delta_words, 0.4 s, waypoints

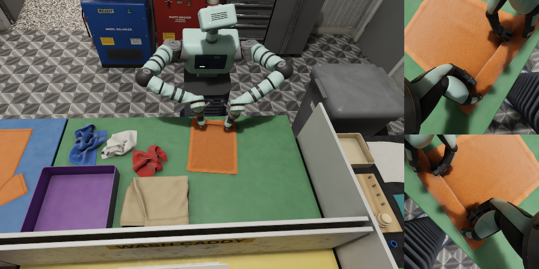R 54 1118 899, 4 76 65, 15 64 -76, 21, tips 13 23 104, 18 56 105, 3 57 105. L 199 1118 891, 3 76 65, 23 -64 74, 21, tips 13 -23 104, 18 -56 105, 3 -56 105. Base. Camera 1953, 4 81 58, 100 -5 0

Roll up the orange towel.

R up 1 away 4 tipnear 3 open 12t500494500i500505500m500505500 L up 1 away 4 tipnear 3 open 11t500505500i500495500m500495500 B500500500
